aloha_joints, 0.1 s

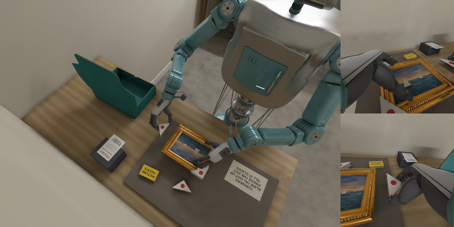R joints 30 34 -34 101 22 -62 72, 554 -193 94, 19 45 -87, 92 -40 0, 50, tips 15 13 125, 21 80 125, 4 77 125. L joints 29 17 -37 97 20 -51 63, 545 29 108, 15 -65 -74, -99 -16 -7, 96, tips 15 12 123, 21 -104 125, 4 -107 125. Torso joints 398. Base. Camera 850 139 922, -38 -37 -85, -68 73 -1
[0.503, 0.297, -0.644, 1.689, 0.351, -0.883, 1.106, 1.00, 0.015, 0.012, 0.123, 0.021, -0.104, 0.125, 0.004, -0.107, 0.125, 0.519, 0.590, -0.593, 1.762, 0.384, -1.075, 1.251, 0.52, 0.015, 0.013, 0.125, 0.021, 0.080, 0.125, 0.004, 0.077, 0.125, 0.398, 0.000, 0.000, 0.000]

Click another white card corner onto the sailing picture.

[0.502, 0.303, -0.660, 1.666, 0.348, -0.852, 1.113, 1.00, 0.015, 0.011, 0.123, 0.021, -0.105, 0.124, 0.004, -0.107, 0.125, 0.420, 0.500, -0.569, 1.931, 0.081, -1.335, 1.541, 0.37, 0.015, 0.018, 0.124, 0.021, 0.075, 0.125, 0.004, 0.078, 0.124, 0.398, 0.000, 0.000, 0.000]
